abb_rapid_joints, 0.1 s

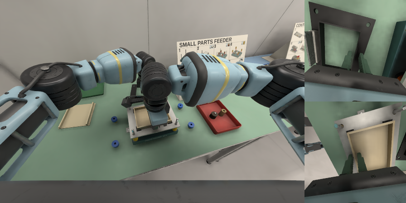R joints 115 16 -88 112 91 -92 -9, 387 -10 968, 0 -1 -100, 97 25 0, 14. L joints 113 5 -100 56 95 -81 -39, 607 31 901, 2 0 -100, -100 0 -2, 22. Torso joints 430. Base. Head 0 49. Camera 180 0 1337, 66 0 -75, 0 -100 0
T_ROB_R: MoveAbsJ [114.7,16.4,-88.4,111.6,90.9,-91.7,-9.0], vmax, fine, tool0;
T_ROB_R: g_MoveTo 14.1;
T_ROB_L: MoveAbsJ [113.5,4.5,-100.4,56.1,94.6,-80.5,-38.6], vmax, fine, tool0;
T_ROB_L: g_MoveTo 22.4;
Set_torso [429.8];
Set_base [0.0,0.0,0.0];
Set_head [-0.1,48.6];

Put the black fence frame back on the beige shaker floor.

T_ROB_L: MoveAbsJ [113.4,4.2,-100.3,55.3,94.9,-81.0,-39.1], vmax, fine, tool0;
T_ROB_L: g_MoveTo 0.4;
Set_base [0.1,-0.1,0.0];
